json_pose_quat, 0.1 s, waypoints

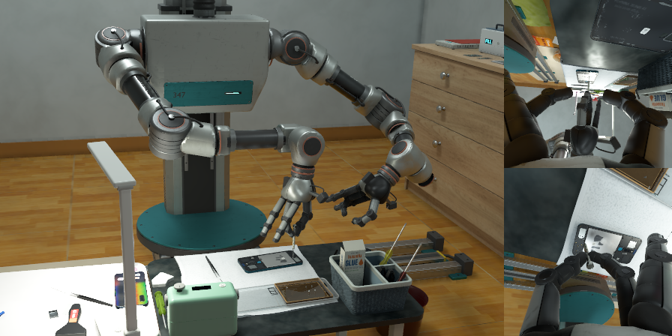R 479 160 89, 6 -12 -99, 45 -88 13, 0, tips 0 -9 144, 23 87 141, 0 7 146, -23 87 141. L 451 319 96, 9 -72 -69, 99 12 0, 39, tips 0 29 129, 23 -103 129, 0 -28 131, -23 -99 132. Camera 1861 -316 748, -92 24 -32, 24 97 2
{"right": {"position": [0.479, 0.160, 0.089], "rotation": [0.065, 0.970, 0.232, 0.017], "gripper": 0.000, "thumb": [0.000, -0.009, 0.144], "index": [0.023, 0.087, 0.141], "middle": [0.000, 0.007, 0.146], "ring": [-0.023, 0.087, 0.141]}, "left": {"position": [0.451, 0.319, 0.096], "rotation": [0.294, 0.609, 0.689, -0.260], "gripper": 0.039, "thumb": [0.000, 0.029, 0.129], "index": [0.023, -0.103, 0.129], "middle": [0.000, -0.028, 0.131], "ring": [-0.023, -0.099, 0.132]}}

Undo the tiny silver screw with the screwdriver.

{"right": {"position": [0.479, 0.159, 0.088], "rotation": [0.061, 0.914, 0.401, 0.028], "thumb": [0.000, 0.014, 0.131], "middle": [0.000, -0.033, 0.115]}, "left": {"position": [0.451, 0.320, 0.095], "rotation": [0.296, 0.609, 0.689, -0.257], "gripper": 0.040, "thumb": [0.000, 0.029, 0.130], "ring": [-0.023, -0.103, 0.129]}}
